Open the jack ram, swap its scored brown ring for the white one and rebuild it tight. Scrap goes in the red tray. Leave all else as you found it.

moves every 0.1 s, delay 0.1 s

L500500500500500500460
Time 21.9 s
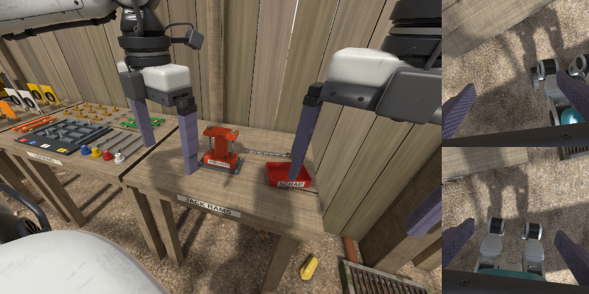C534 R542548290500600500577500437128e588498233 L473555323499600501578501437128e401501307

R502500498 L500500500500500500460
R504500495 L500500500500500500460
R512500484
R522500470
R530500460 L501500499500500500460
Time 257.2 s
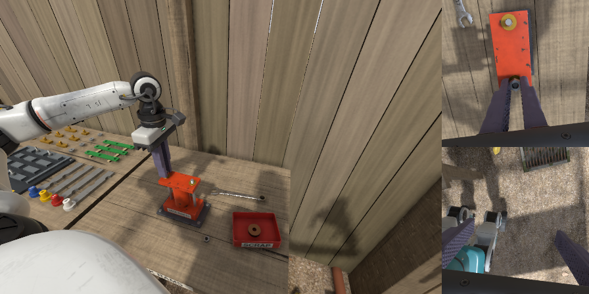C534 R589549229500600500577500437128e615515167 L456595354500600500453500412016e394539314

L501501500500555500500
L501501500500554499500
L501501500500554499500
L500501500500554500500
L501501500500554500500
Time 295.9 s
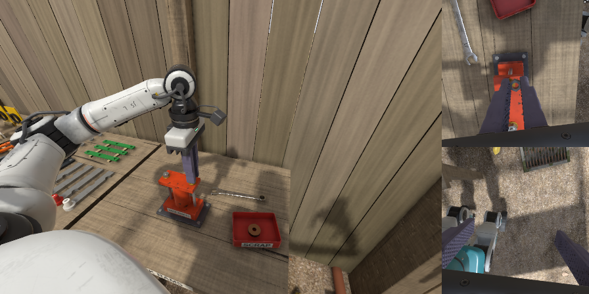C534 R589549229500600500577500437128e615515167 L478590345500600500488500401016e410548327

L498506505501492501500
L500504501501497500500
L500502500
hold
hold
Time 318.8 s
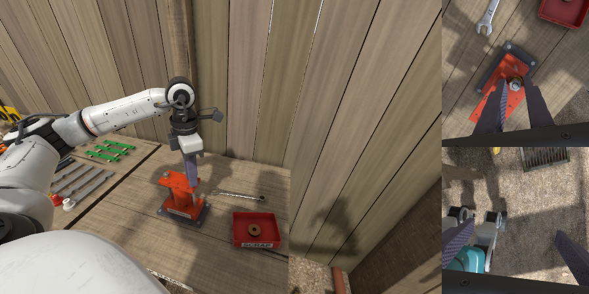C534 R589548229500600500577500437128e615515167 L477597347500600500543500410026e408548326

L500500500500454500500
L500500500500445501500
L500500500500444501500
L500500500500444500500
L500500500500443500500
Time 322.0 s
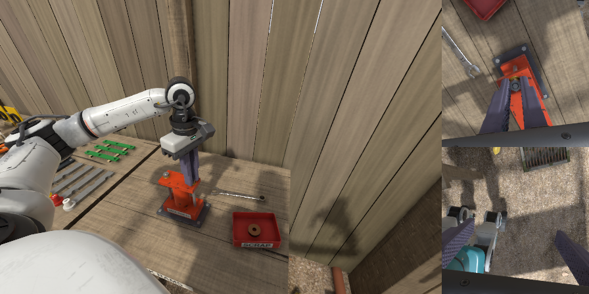C534 R589548229500600500577500437128e615515167 L477597347500600500439500421016e408550326

L500500500500556500500
L500500500500556499500
L500500500500557499500
L500500500500557499500
L500500500500557499500
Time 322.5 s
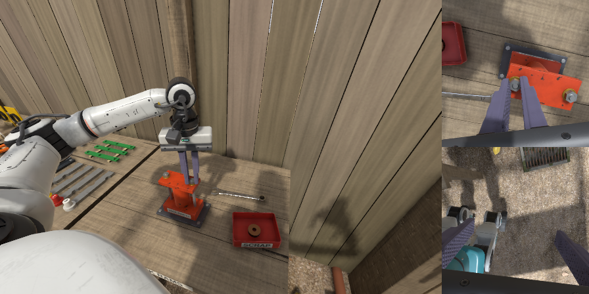C534 R589549229500600500577500437128e615515167 L477597347499600500401500517016e408549326

L500500500500557499500
L500500500500556499500
L500500500500556499500
L500500500500557499500
L500500500500557499500
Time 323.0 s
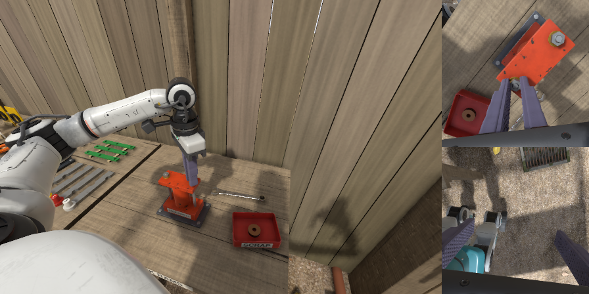C534 R589549229500600500577500437128e615515167 L477597347500600500480500598016e408549326

L500500500499557499500
L500500500499557499500
L500500500500556500500
L500500500500556500500e498495500
L500500500500557499500
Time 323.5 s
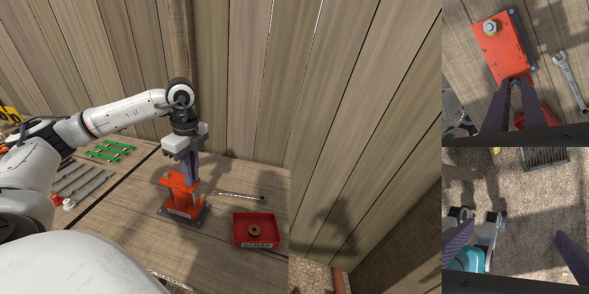C534 R589549229500600500577500437128e615515167 L477597347500600500570501572016e408549326

L500500500500557499500
L500500500500557499500
L500500500500557499500
L500500500500557499500
L500500500500556499500
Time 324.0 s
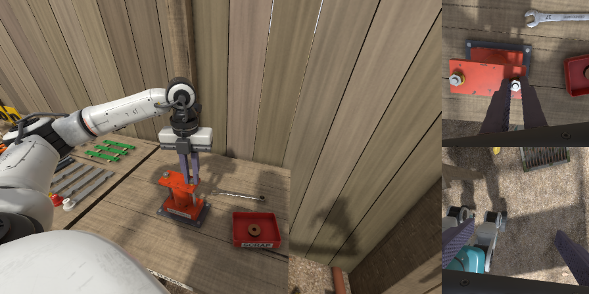C534 R589548229500600500577500437128e615515167 L477597347500600499596500471016e408548326

L500500500500556499500
L500500500500553499510
L500500500500533499500
L500500500500511500500
hold
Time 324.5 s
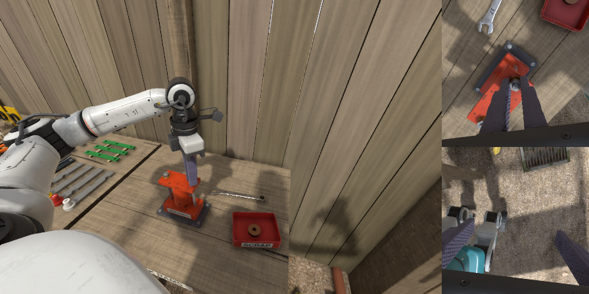C534 R589548229500600500577500437128e615515167 L477597347500600500542500409016e408549326

hold
hold
L500500500500496500500
L500500500500476500500
L500500500500454500500
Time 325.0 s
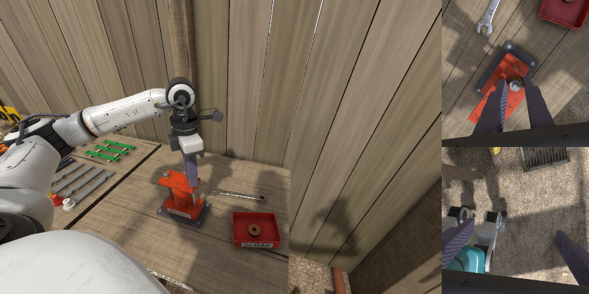C534 R589548229500600500577500437128e615515167 L477597347500600500556500417026e408549326

L500500500500445500500
L500500500500444501500
L500500500500443501500
L500500500500443500500
L500500500500443500500
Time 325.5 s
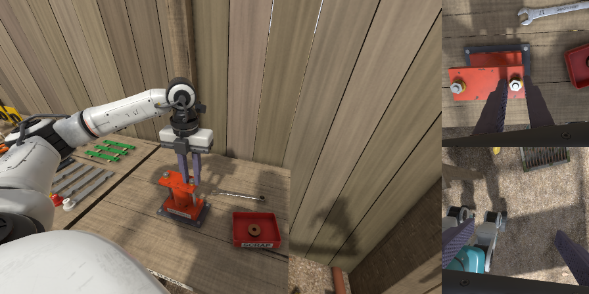C534 R589548229500600500577500437128e615515167 L477597347500600500600500500026e408549326

L500500500500443500500
L500500500500444500500
L500500500500444500500e500497500
L500500500500443501500
L500500500500443500500
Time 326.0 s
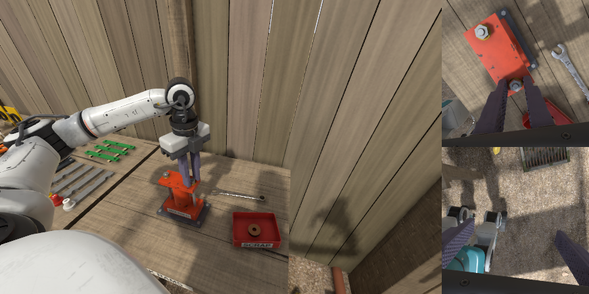C534 R589548229500600500577500437128e615515167 L477597347500600500547500588026e408549326

L500500500500443500500
L500500500500443500500
L500500500500444500500
L500500500500444500500
L500500500500443501500
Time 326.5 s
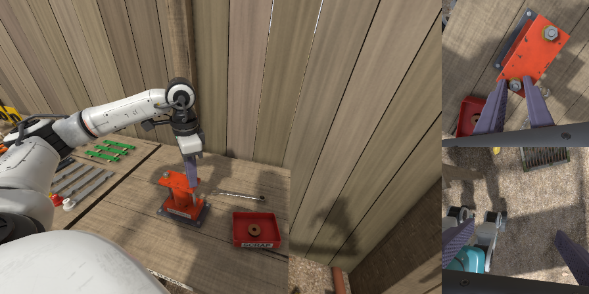C534 R589549229500600500577500437128e615515167 L477597347500600500443500582026e408549326

L500500500499443501500
L500500500500443500500
L500500500500443500500e498498499
L500500500500444501500
L500500500500444501500
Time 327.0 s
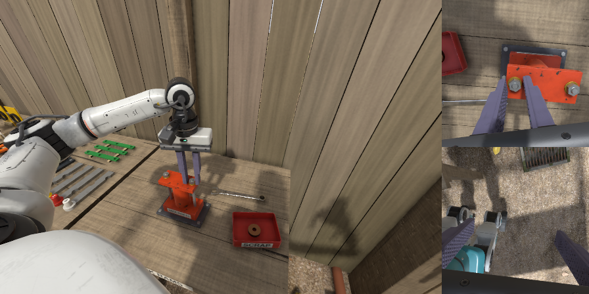C534 R589549229500600500577500437128e615515167 L477597347500600500401500487026e408549326

L500500500500443500500
L500500500500447500474
L500500500500468501500
L500500500500489501500
hold
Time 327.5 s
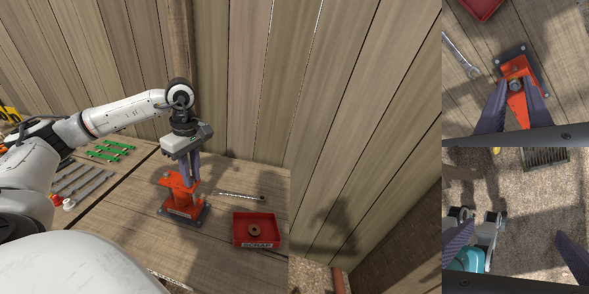C534 R589549229500600500577500437128e615515167 L477597347500600500443500418016e408550326

L500500499500504500500
L500500499500524499500
L500500499500544499500
L500500499500553500500
L500500499500555500500e499497500
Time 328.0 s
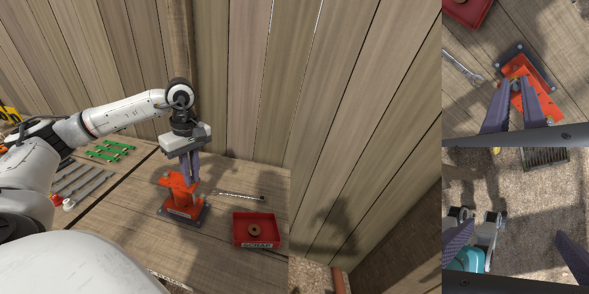C534 R589549229500600500577500437128e615515167 L477597347500600500413500451016e408550326

L500500499500555499500
L500500499499555499500
L500500499499556500500
L500500499500556499500
L500500499500555499500
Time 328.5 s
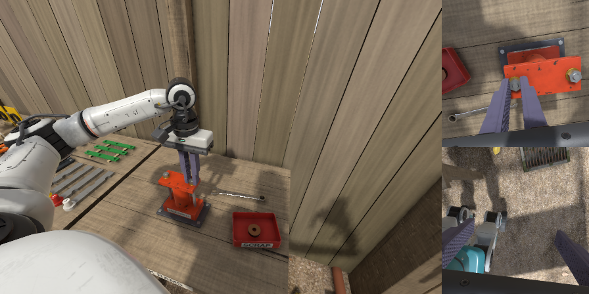C534 R589549229500600500577500437128e615515167 L477597347500600500414500552016e408549326

L499500499500554500500
L499500499499554500500
L499500500499555500500
L499500500500555500500
L499500500500554499500
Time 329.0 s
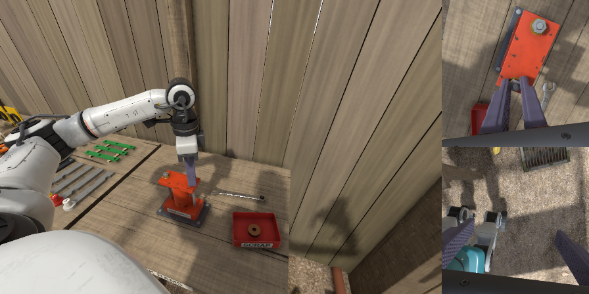C534 R589549229500600500577500437128e615515167 L477597347500600500513500599016e408549326

L499500500499554499500
L499500500500555500500
L499500500500555500500
L499500500500554500500e499496500
L499500500500554500500
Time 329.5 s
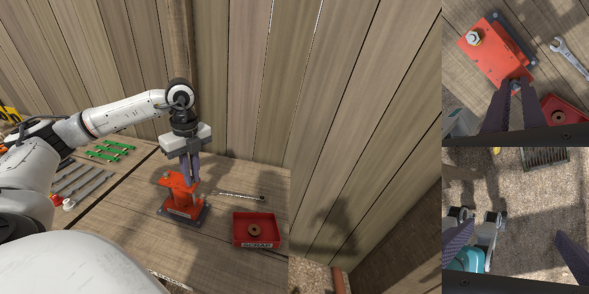C534 R589549229500600500577500437128e615515167 L477597347500600500588500548016e408549326

L500500500500555500500
L500500500500555499500
L500500500500551499510
L500500500500531500500
L500500500500511500500
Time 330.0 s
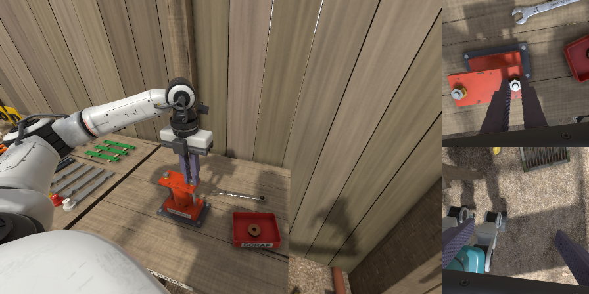C534 R589549229500600500577500437128e615515167 L477597347500600500589500454018e408549326

hold
hold
hold
L500498500
L500494500500499500510
L501484501
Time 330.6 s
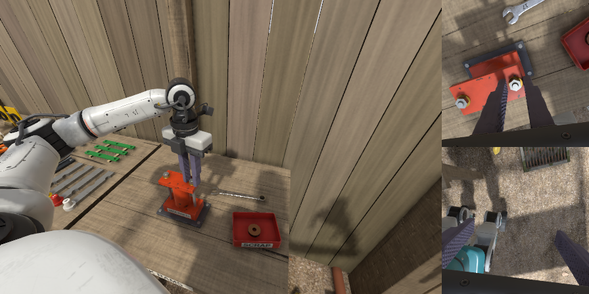C534 R589549229500600500577500437128e615515167 L477597347500600499587500451026e408549326

L503476502500497500500
L512481504500487500500
L521492508500475500500e521496512
L532511513500463501500e527495514
L540527517500453500500e533504514
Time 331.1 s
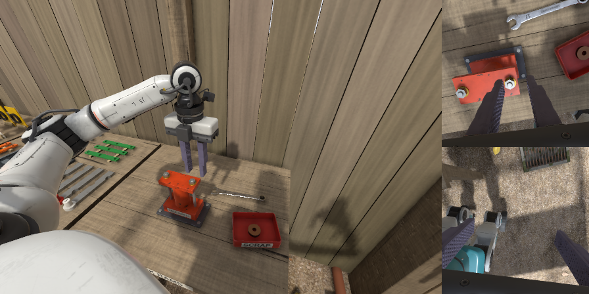C534 R589549229500600500577500437128e615515167 L486591351500600499599500485036e418547332

L544537518500449500500
L544542518501449500500
L544543518501450500500
L543543517501450500500
L542542517501451500500
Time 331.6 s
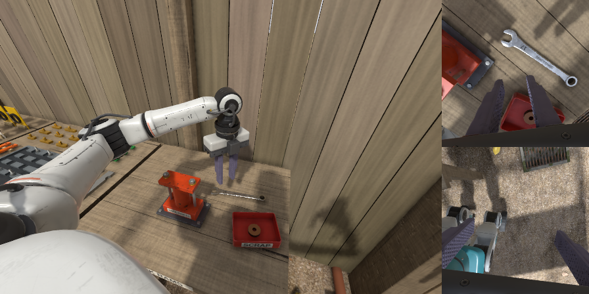C534 R589549229500600500577500437128e615515167 L508610360499600499575501567036e441556337

L538540516501455499500
L528533511501467499500
L516524507501480499500
L507514503501491499500
L503505501
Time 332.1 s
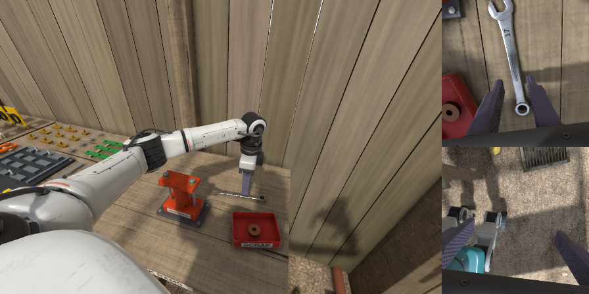C534 R589549229500600500577500437128e615515167 L523627366500600499521501598036e456563336

hold
L500501500
hold
hold
L499503499
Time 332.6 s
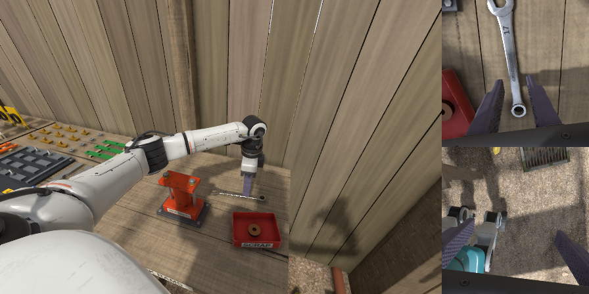C534 R589549229500600500577500437128e615515167 L524628366500600500521500598036e455563336

L499507499
L499514499
L499518499
L500514499
L500508500501500500464
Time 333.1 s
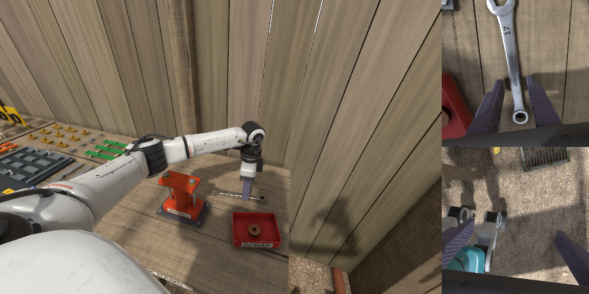C534 R589549229500600500577500437128e615515167 L523634366500600500521500598036e455566335

L500503500
hold
hold
hold
hold
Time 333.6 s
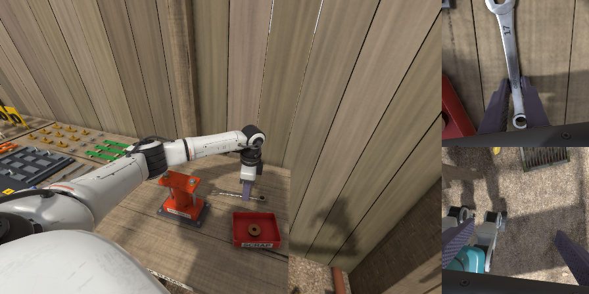C534 R589549229500600500577500437128e615515167 L523636366500600500521500598017e455566335

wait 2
L500499500
L500496500
L499487501
L497475501500498500500
L493461502499492501500
L488450503499487501500
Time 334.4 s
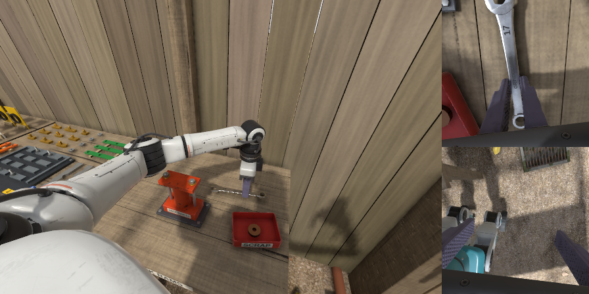C534 R589549229500600500577500437128e615515167 L522628366500600500518500598016e453562336

L482444505500482500500
L478442506500478500500
L474445507500475501500e482472504
L470452508500471501500e478468503
L463463510499462500500e470468500
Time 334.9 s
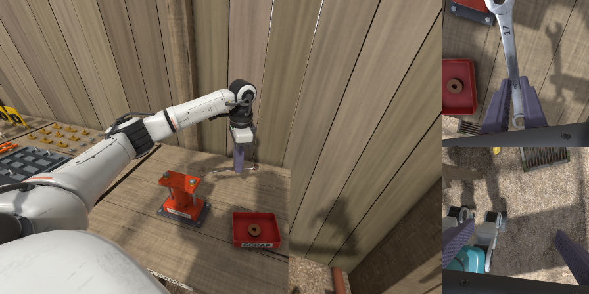C534 R589549229500600500577500437128e615515167 L510597369500600501477499597016e443548338

L455475512499454500500e465480496
L449484514500449501500e464491493
L447489514500447501500
L447489515500446500500
L447491514499446501500
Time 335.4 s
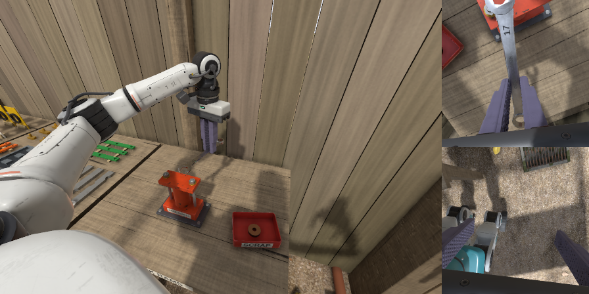C534 R589548229500600500577500437128e615515167 L484586376500600500408500539016e423541334

L453497513499452501500
L462506511500461501500
L475517507500475501500
L488525503500488501500
L496524501500495500500
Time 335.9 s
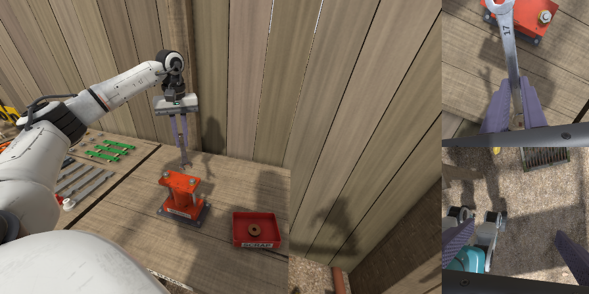C534 R589548229500600500577500437128e615515167 L463590382500600500405500469016e413543330

L499518500
L500509499
L501503499
L501500500
hold
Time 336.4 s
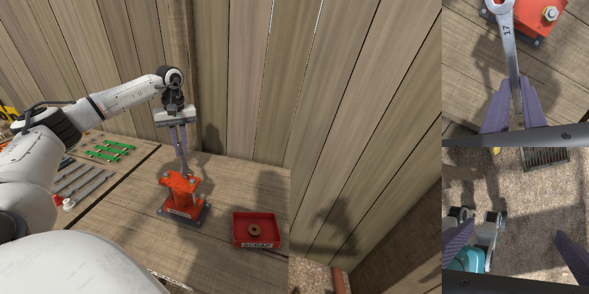C534 R589548229500600500577500437128e615515167 L463596382500600500406500466016e412544329

hold
L501499499
L502500497500501500500
L503500495
L503500495
L503499495
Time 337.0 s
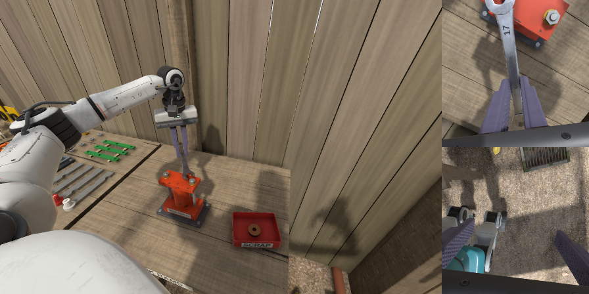C534 R589548229500600500577500437128e615515167 L464596380500600500406500467016e412544329

L503500496
L503501496
L503501495
L503500495
L503500495
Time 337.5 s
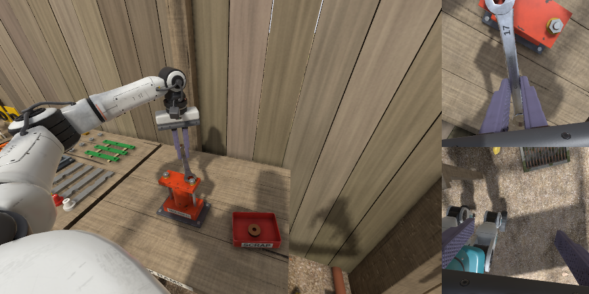C534 R589548229500600500577500437128e615515167 L466597377500600500406500467016e411544328

L503500496
hold
L500499499
L500499499
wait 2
L502500501500502500500
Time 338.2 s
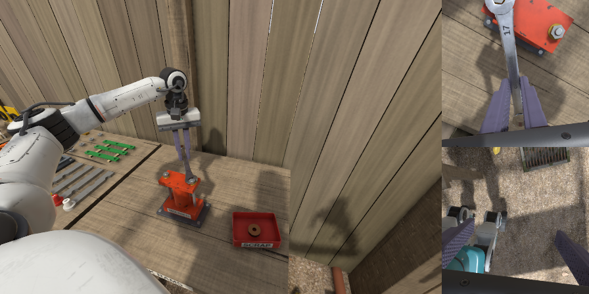C534 R589548229500600500577500437128e615515167 L466597376500600500406500467016e411544328

L505500502500504500500
L512500503500511500500
L520499504500517500500
L525500503500521500500
L528500502500523499500
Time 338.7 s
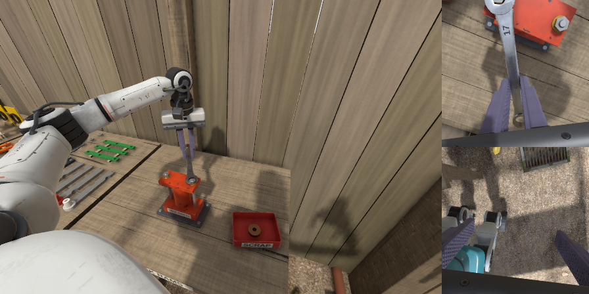C534 R589548229500600500577500437128e615515167 L473597378499600500401499487016e418545332

L530500499500524499500e519498508
L531499496501524499500
L531500493500524499500
L531500490500525499500
L530500486500525499500
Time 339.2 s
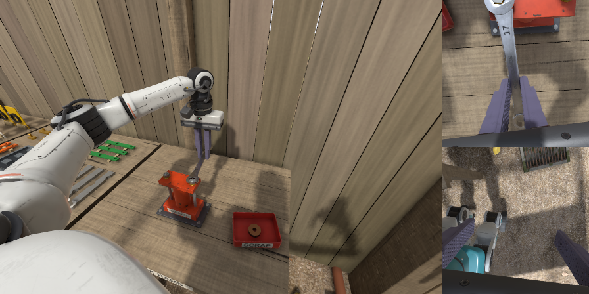C534 R589548229500600500577500437128e615515167 L487597377499600500405499532016e428545336

L529500483499524499500
L528500480499524498500
L527500477499525498500
L526500474498525498500
L523500471498525499500
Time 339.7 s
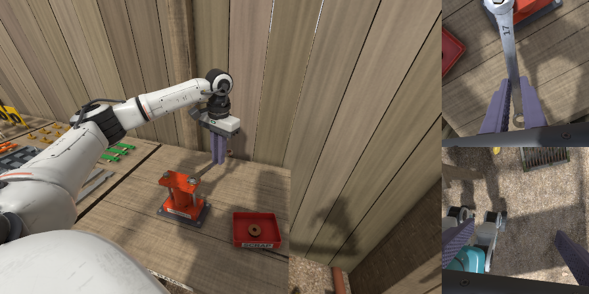C534 R589548229500600500577500437128e615515167 L499597370499600502429498571016e435545337

L521500468498525499500
L518500466497525499500
L515500464497525499500
L512500462497524499500
L508500461496524499500
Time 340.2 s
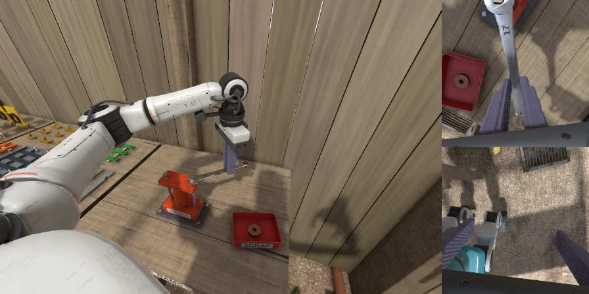C534 R589548229500600500577500437128e615515167 L507597357499600503469497595016e437546337

L504500459496524500500
L500500458496525500500
L497500458495524501500
L493500459495524502500
L489500459495523502500
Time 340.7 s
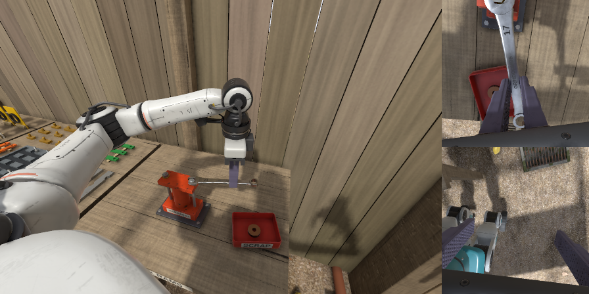C534 R589549229500600500577500437128e615515166 L508597341502600504519495598016e434547336

L487500462495521502500
L485500466495518503500
L484500470495515503500
L484501472496513504500
L483501474496512504500
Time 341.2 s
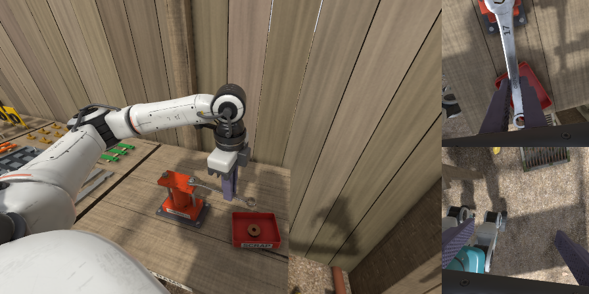C534 R589549229500600500577500437128e615515166 L505597332503600504547495588016e429547335

L483500476495511504500
L484501479495507504500e495498499
L486501482496504504500e497497499
hold
hold
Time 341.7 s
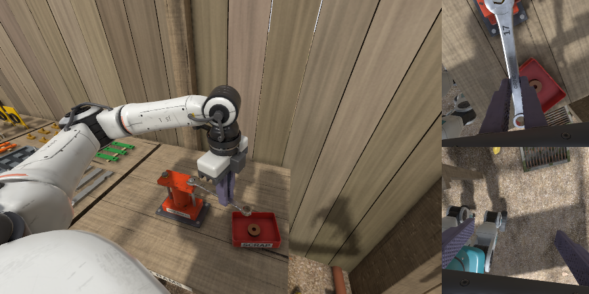C534 R589549229500600500577500437128e614515166 L503598329504600504558494581017e427547334

hold
hold
L486501483495503505500
L485501482495504505500
L484501481495505505500
L483501480495506505500
